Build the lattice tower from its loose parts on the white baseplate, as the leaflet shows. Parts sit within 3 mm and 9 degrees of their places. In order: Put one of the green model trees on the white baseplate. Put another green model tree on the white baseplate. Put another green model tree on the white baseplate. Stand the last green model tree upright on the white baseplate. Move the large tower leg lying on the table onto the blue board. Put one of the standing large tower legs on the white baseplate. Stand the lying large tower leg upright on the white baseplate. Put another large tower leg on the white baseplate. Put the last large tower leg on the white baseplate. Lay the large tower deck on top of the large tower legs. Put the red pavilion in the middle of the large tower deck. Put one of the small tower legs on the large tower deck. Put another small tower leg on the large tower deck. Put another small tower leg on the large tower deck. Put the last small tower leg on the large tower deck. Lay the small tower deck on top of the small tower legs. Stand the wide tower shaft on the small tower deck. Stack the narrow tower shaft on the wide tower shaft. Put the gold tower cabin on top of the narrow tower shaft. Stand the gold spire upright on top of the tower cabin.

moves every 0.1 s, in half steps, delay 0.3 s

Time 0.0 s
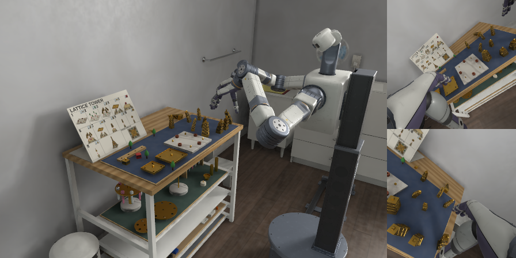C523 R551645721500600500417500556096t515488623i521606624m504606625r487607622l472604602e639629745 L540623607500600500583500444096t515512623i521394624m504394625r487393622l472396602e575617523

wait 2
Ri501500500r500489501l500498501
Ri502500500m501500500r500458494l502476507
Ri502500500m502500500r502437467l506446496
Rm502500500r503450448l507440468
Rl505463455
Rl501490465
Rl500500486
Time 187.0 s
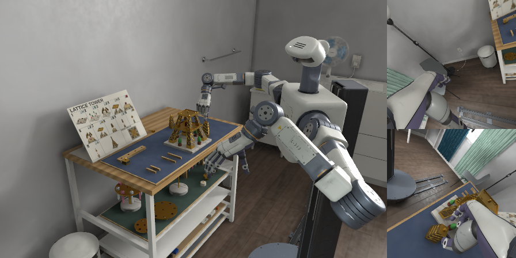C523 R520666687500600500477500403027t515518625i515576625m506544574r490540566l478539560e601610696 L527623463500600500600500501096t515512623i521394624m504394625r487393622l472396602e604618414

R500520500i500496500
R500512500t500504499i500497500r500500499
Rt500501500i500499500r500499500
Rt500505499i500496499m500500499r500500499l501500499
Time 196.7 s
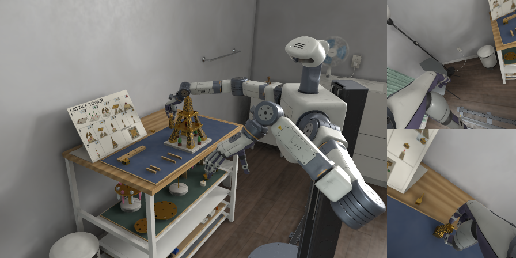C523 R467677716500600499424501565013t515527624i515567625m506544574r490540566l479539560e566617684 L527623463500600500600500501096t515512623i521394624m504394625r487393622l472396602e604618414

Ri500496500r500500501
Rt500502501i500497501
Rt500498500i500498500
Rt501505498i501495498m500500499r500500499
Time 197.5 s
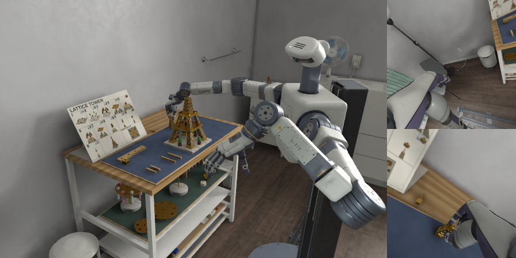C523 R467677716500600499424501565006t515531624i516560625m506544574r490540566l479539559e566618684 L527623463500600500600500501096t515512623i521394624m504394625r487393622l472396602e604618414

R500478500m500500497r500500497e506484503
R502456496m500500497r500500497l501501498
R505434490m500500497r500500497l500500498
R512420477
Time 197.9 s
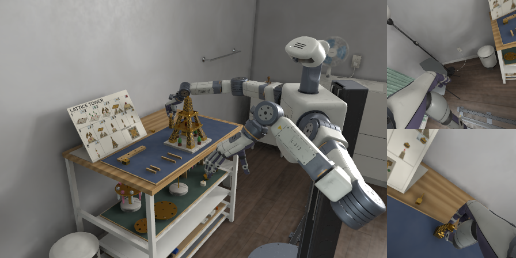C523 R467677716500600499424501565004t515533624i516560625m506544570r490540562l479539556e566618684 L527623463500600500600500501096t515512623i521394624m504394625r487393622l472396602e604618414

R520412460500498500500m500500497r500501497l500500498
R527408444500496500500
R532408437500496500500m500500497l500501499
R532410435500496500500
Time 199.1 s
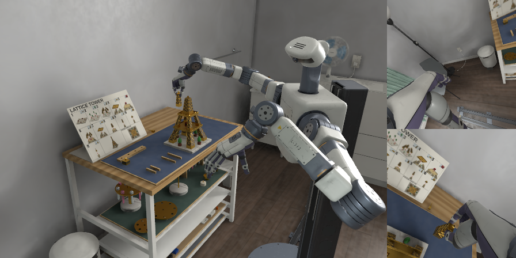C523 R481629688500600500421500561004t515533624i516560625m507545563r490542556l478541551e579604691 L527623463500600500600500501096t515512623i521394624m504394625r487393622l472396602e604618414

R533410431498496498500
R533414431500496498500
R530424433500496498500e477462484
R525452444e485474489
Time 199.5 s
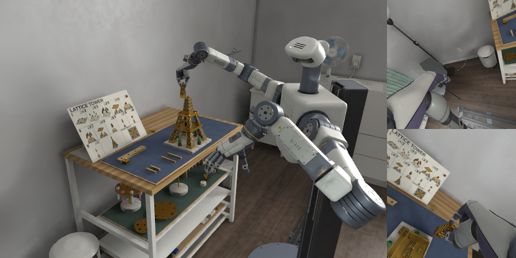C523 R487612675499600500420500559004t515533624i516560625m507545563r490543556l478542551e578600690 L527623463500600500600500501096t515512623i521394624m504394625r487393622l472396602e604618414

R517498463498496500500e498494498
R510524483
R502522496
hold
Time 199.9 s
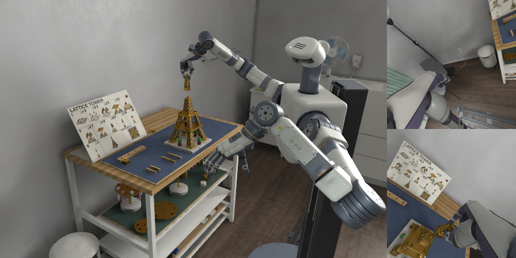C523 R493599663500600500418500558004t515533624i516560625m507545563r490543556l478542551e574594687 L527623463500600500600500501096t515512623i521394624m504394625r487393622l472396602e604618414

hold
hold
R500510496502500500500
R502520496502498502500
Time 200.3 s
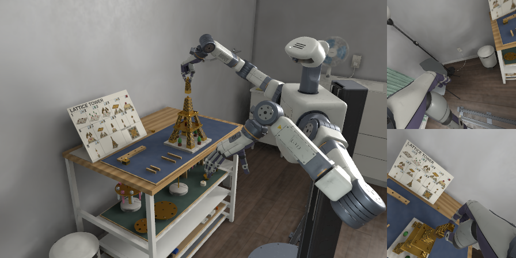C523 R494603662500600499418500557004t515533624i516560625m507545563r490543556l478542551e575596688 L527623463500600500600500501096t515512623i521394624m504394625r487393622l472396602e604618414

R502524498502498502500
R500518500
R500516500
R500516500
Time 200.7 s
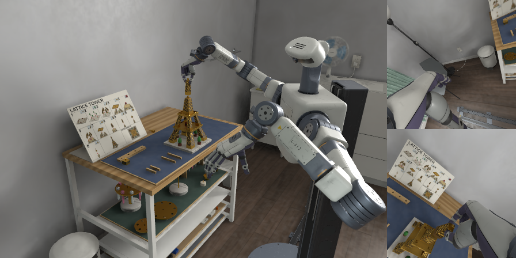C523 R494605661499600500417499556004t515533624i516560625m507545563r490543556l478542551e575596688 L527623463500600500600500501096t515512623i521394624m504394625r487393622l472396602e604618414

R500516500
R500514500
hold
hold
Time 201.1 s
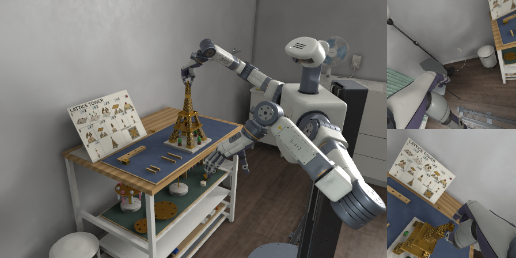C523 R494608661499600501417499556004t515533624i516560625m507545563r490543556l478542551e577598689 L527623463500600500600500501096t515512623i521394624m504394625r487393622l472396602e604618414

Rt503514496
hold
R500502500
Rt501507498i501492498
R500500500t499500500i500500501
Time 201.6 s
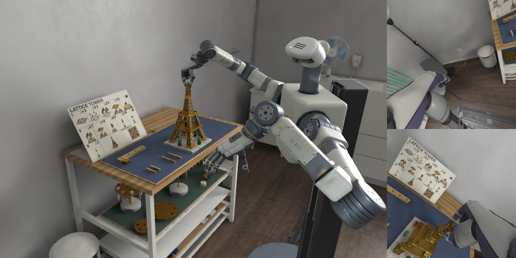C523 R494610661498600501417498556004t515533624i516560625m507545563r490543556l478542551e577599689 L527623463500600500600500501096t515512623i521394624m504394625r487393622l472396602e604618414

Rt500498500i500502500
Rt500496500i500504500
Rt500494500i500506499m500500502r500499502l500499501
Rt500494500i500506500m500500504r500496503l500500503
R500488500m500499507r500499505l500499503
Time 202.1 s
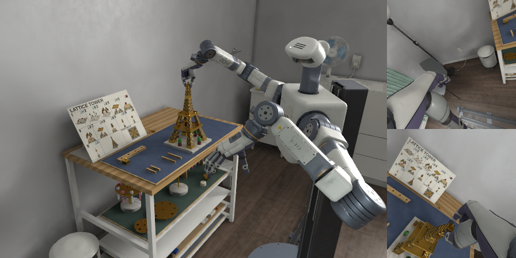C523 R494610661499600500417499556007t515531624i515563625m507545563r490543556l478542551e577598689 L527623463500600500600500501096t515512623i521394624m504394625r487393622l472396602e604618414

R500468500m500500506r500499504l501498506
R493460491502496498500m500500506r500501505
R478470478506488497500m500499504l500500503
R463498464511478495500r500500503l500500502
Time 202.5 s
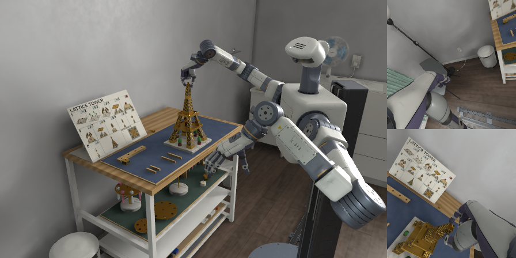C523 R494608661499600500417499556016t515525624i516569625m507544569r490541560l478541554e577598689 L527623463500600500600500501096t515512623i521394624m504394625r487393622l472396602e604618414

R450532455513470493500
R444556451515466493500t500493500i499507500m499500501r500500502e464502481
R441566448515462493500r500499501
R443566446516462496500
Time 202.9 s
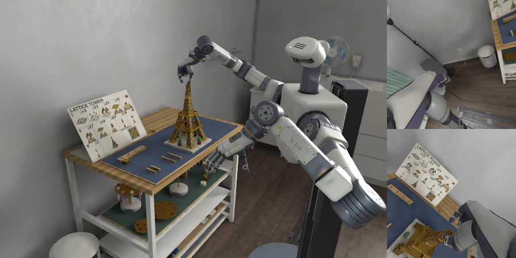C523 R489605657501600505412498548016t515525624i516569625m507543573r490541564l478539559e572596686 L528623463500600500600500501096t515512623i521394624m504394625r487393622l472396602e604618414

R443566446516464496500i500501500
R443568444516464498500
R443566446516462498500
R445566447518462500500
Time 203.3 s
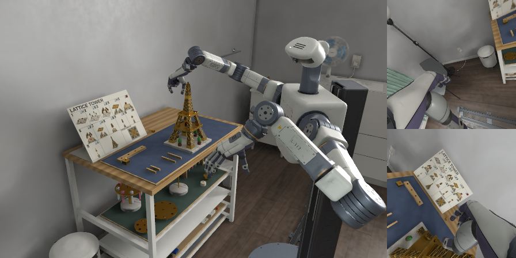C523 R478617647503599516403499524026t515519624i515576625m506543574r490540566l478539559e564597682 L527623463500600500600500501096t515512623i521394624m504394625r487393622l472396602e604618414

R445566447518462500500
R447566447516464501500e465516471
R445566449516464503500e465514469
R447564449518462506500
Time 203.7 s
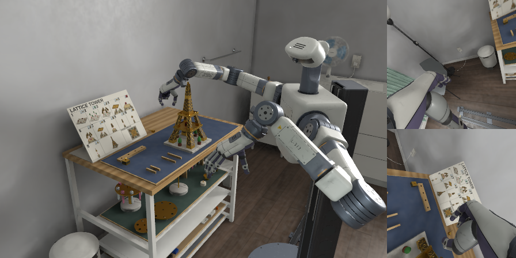C523 R467630637499596528400500499026t515518624i515576625m506543574r490540566l478539559e555600676 L527623463500600500600500501096t515512623i521394624m504394625r487393622l472396602e604618414

R447566449518462506500
R447568447516462505500
R447566449515464507500
R447566449515462507500
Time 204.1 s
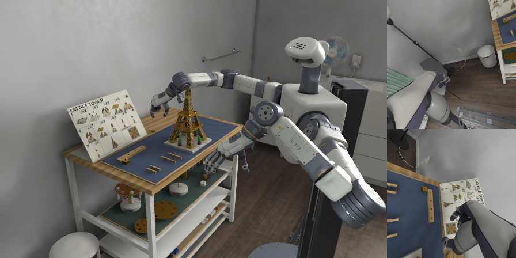C523 R456643627490592538403500474026t515518624i515576625m506543574r490540566l478539559e548604670 L527623463500600500600500501096t515512623i521394624m504394625r487393622l472396602e604618414

R447566449515462509500
R447566449515462511500
R446566451513464511500
R446566451513464511500e474530453
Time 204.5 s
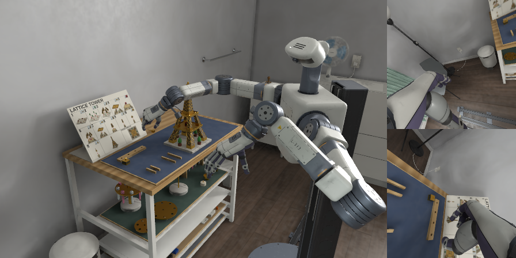C523 R445655617476587544413500451026t515518624i515576625m506543574r490540566l478539559e542609662 L527623463500600500600500501096t515512623i521394624m504394625r487393622l472396602e604618414

R446566451513464513500e476528452
R448568451511462513500
R448566455511462515500
R453564463509466513500
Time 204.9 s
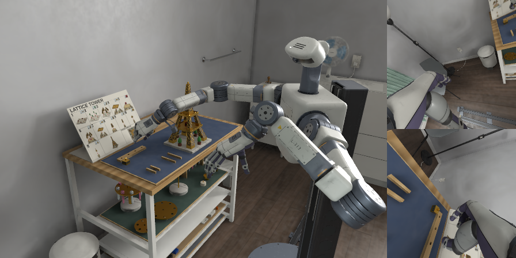C523 R434668607459580544428501431026t515518624i515576625m506543574r490540566l478539559e536616654 L527623463500600500600500501096t515512623i521394624m504394625r487393622l472396602e604618414

R460556476507472513500
R473542491503480508500
R486520499501490506500
hold
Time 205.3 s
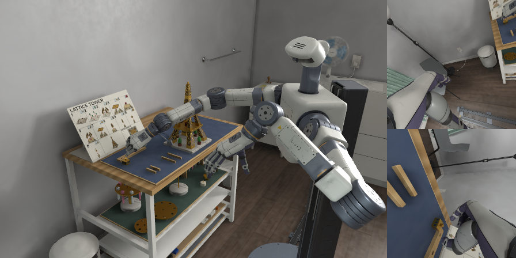C523 R425679599444574538444501417026t515518624i515576625m506543574r490540566l478539559e532622643 L527623463500600500600500501096t515512623i521394624m504394625r487393622l472396602e604618414

hold
hold
R496512504
R489522507
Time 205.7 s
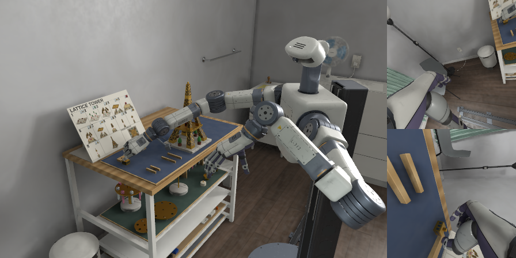C523 R421684598438571534452500412026t515518624i515576625m506543574r490540566l478539559e531625639 L527623463500600500600500501096t515512623i521394624m504394625r487393622l472396602e604618414

R485530509
R485530507500498500500t500504501i500495500
R487526505t500504500
R491518505t500504500
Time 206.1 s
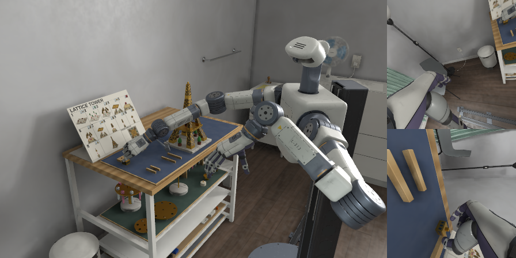C523 R420687599438571534452500412026t515518624i515576625m506543574r490540566l478539559e531627638 L527623463500600500600500501096t515512623i521394624m504394625r487393622l472396602e604618414

R496510504t500506499i500494499m500500499
Rt500499500i500499500m501500500
Rt500504499i500494499m500500499
Rt500502500i500496500m500500501
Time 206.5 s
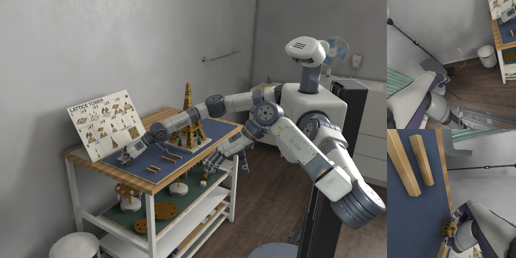C523 R418691600438571534452500412020t515522624i515571625m506543574r490540566l478539559e530630633 L527623463500600500600500501096t515512623i521394624m504394625r487393622l472396602e604618414

hold
Rt500498501i500501501
Rt500504500i500495499m500501499
Rt501512497i502487496m500500497r500500497l501500497
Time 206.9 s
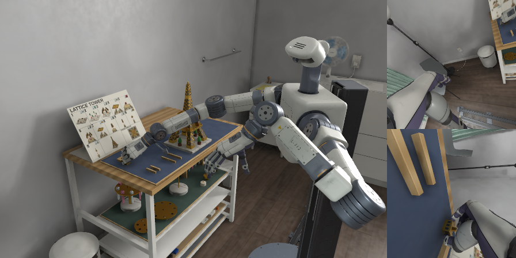C523 R417692600438571534452500412015t515525624i515567625m506543573r490540566l478539559e530630633 L527623463500600500600500501096t515512623i521394624m504394625r487393622l472396602e604618414

Rt501518495i502482494m500500497
R500498500i502485495m500500497r500500497
R500484500m500500497r500500497l501500498
R500466500m500500497l501500498
R507440507m500500497r500500497l500500498
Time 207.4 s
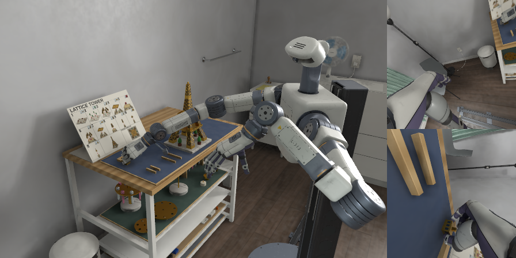C523 R417692600438571534452500412012t515527624i515564625m506543571r490540563l479539557e530630633 L527623463500600500600500501096t515512623i521394624m504394625r487393622l472396602e604618414

R519424514500502500500m500500497r500500497l500500498e505446555
R537412530
R554414543500502498500m500500497r500501498l500501498
R565416552500502498500
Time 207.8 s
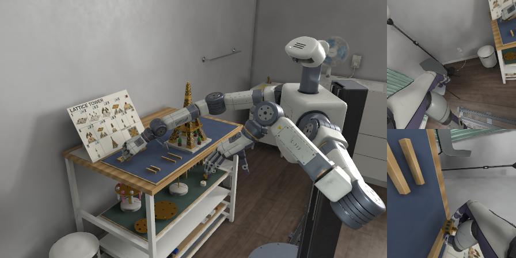C523 R418684600438571534452500412012t515527624i515565625m506544567r491540560l479539554e530627636 L527623463500600500600500501096t515512623i521394624m504394625r487393622l472396602e604618414

R569416555
R571418555498504500500m500501498r499501499l500501499
R569416555
R569418555500504498500e564458572
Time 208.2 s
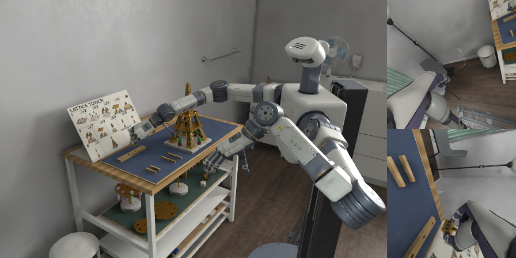C523 R428667609438571535451500413012t515527624i515565625m506544564r491540558l479540552e536616653 L527623463500600500600500501096t515512623i521394624m504394625r487393622l472396602e604618414

R569418555m500501500r500502499l500501499e562458564
R569418555500502498500e567464561
R569418555500502500500e567468555
R569418555
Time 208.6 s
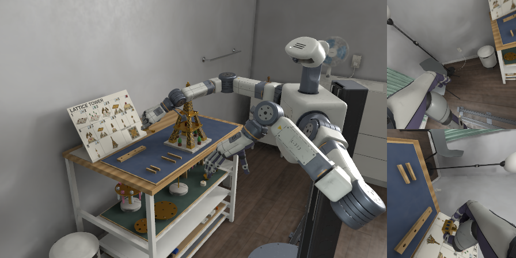C523 R442651620439570536449500414013t515527624i515565625m506545563r490541557l478541551e547608669 L527623463500600500600500501096t515512623i521394624m504394625r487393622l472396602e604618414

R569418555500504498500
R569416555
R569416555
R569418555500502498500
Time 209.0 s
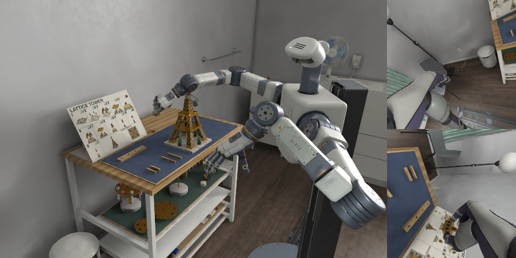C523 R456635630439570537448500415013t515527624i515565625m506545563r490543556l478542551e561602680 L527623463500600500600500501096t515512623i521394624m504394625r487393622l472396602e604618414

R569418555
R569416557500504500500
R567418555
R567418555
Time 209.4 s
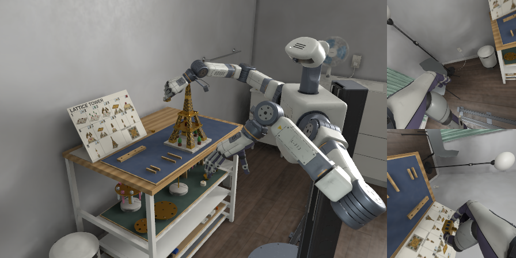C523 R469619641440571538446500416013t515527624i515565625m506545563r490543556l478542551e574599688 L527623463500600500600500501096t515512623i521394624m504394625r487393622l472396602e604618414

R569418555500502498500
R569424555
R564438550500502498500
R547478537500502500500
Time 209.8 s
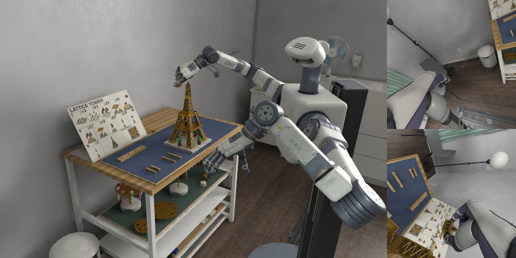C523 R481605650441570539445500417013t515527624i515565625m506545563r490543556l478542551e586599692 L527623463500600500600500501096t515512623i521394624m504394625r487393622l472396602e604618414

R528516523
R511528509
R502516504500502498500
hold
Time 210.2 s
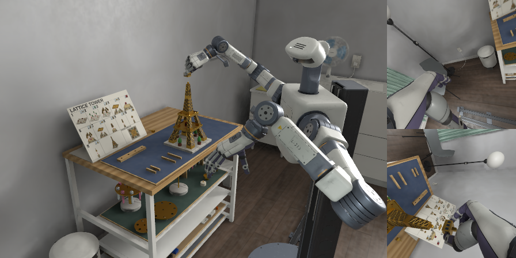C523 R494595660441570540444500417013t515527624i515565625m506545563r490543556l478542551e594601694 L528623463500600500600500501096t515512623i521394624m504394625r487393622l472396602e604618414

hold
hold
R500510500
R500522498
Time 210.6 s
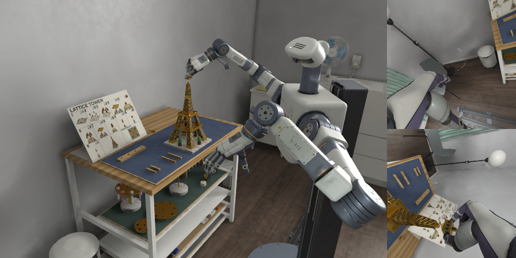C523 R495598661442571540443500418013t515527624i515565625m506545563r490543556l478542551e597603695 L527623463500600500600500501096t515512623i521394624m504394625r487393622l472396602e604618414

R500526498
R498518498
R500514500
R500514500
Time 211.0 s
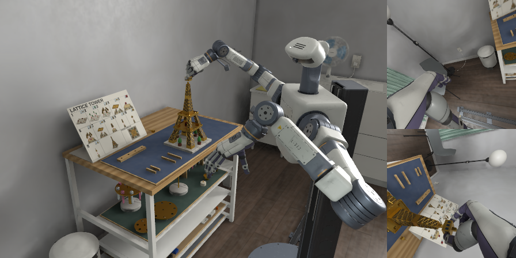C523 R495600661442571541443500418013t515527624i515565625m506545563r490543556l478542551e597603695 L527623463500600500600500501096t515512623i521394624m504394625r487393622l472396602e604618414

R500516502
R500516500
hold
hold
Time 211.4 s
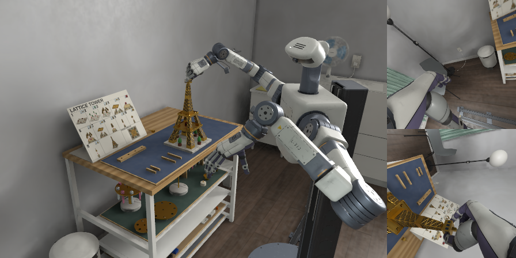C523 R495603661442571540443500418013t515527624i515565625m506545563r490543556l478542551e598604695 L527623463500600500600500501096t515512623i521394624m504394625r487393622l472396602e604618414

R500502500
hold
hold
R500500502t501508498i501492498
Rt501500500i500499500
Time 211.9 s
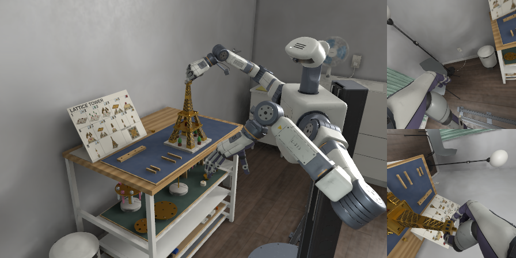C523 R495605661442571540443500418013t514527624i515565625m506545563r490543556l478542551e599605696 L527623463500600500600500501096t515512623i521394624m504394625r487393622l472396602e604618414

R498498500t500498500i500502500
Rt500496500i500504500
Rt500494500i500507500m500500502r500499502l500499501
R502498500i500507500m500499506r500497503l501497503
R506484497r500498506l500499504
R513470491m500500506r500499504l500499503
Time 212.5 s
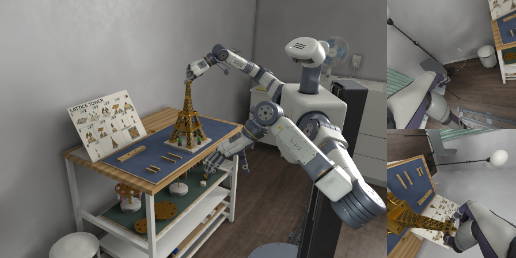C523 R494605661442571540443500418018t514524624i515568625m506545563r490543556l478542551e599604695 L527623463500600500600500501096t515512623i521394624m504394625r487393622l472396602e604618414

R517450488m500500505l501499506
R519442486m500499505r500500502
R517440488r500500502e488480497
R511450491t501500501r500500502
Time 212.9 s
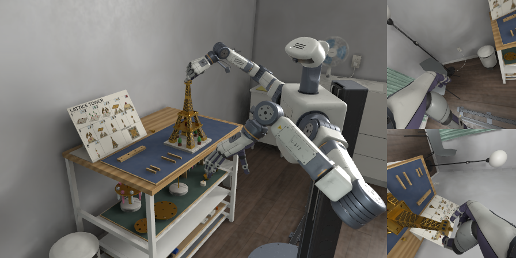C523 R496601660442571540443500418025t514520624i515574625m506544570r490540561l478540555e599604695 L527623463500600500600500501096t515512623i521394624m504394625r487393622l472396602e604618414

R504470496r500500502
Rr500500502
Rr500500502
hold
